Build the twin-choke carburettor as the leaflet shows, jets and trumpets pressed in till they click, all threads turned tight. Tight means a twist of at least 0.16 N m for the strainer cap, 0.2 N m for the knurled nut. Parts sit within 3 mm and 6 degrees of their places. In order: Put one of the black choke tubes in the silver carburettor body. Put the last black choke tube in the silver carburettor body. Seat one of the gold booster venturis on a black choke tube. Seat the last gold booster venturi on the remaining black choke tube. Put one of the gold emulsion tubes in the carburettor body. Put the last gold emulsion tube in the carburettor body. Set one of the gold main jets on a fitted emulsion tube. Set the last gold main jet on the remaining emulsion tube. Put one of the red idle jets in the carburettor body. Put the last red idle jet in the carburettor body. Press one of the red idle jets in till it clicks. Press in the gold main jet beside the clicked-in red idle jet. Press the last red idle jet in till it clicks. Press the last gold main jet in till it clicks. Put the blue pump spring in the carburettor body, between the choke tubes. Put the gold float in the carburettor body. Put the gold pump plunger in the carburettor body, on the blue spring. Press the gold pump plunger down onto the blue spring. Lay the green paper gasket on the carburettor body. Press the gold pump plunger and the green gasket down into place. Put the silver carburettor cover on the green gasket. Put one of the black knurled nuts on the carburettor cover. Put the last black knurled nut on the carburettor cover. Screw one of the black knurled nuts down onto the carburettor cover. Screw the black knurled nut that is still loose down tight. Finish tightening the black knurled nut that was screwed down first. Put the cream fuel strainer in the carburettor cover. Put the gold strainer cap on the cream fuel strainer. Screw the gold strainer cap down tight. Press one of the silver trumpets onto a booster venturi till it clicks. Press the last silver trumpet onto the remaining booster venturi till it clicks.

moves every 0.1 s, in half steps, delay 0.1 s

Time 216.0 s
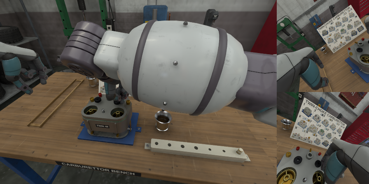C536 R486575338499600501547500588000t529555600i525563655m508554593e579530267 L411560342500600500480500402023t522472653i522411655m509446592e305520259

R473502479
R464498486i500497499e474490517
R450496496e462488525
R449496519
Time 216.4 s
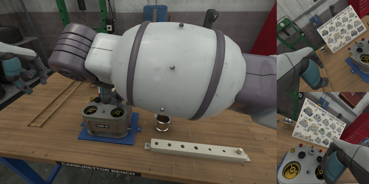C536 R483575334500600500548500588000t529554600i526559654m508554593e577530268 L411560342500600500480500402023t522472653i522411655m509446592e305520259

R465500536i500499500
R497498543i500501500
R524496540
R537500533
